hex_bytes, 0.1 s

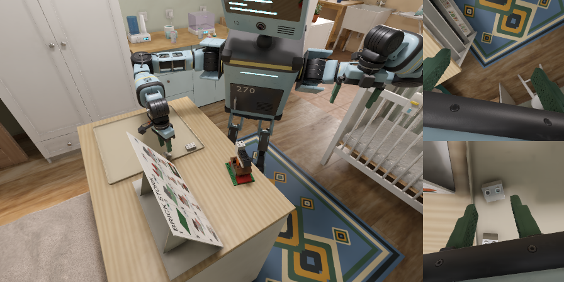R -199 673 703, 0 100 1, -71 0 71, 46. L 504 397 657, 0 100 0, 97 0 -25, 110. Base. Camera 1583, 1 67 74, 100 -2 0

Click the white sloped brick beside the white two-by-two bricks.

800804806800800800961800800800800800800000800800800
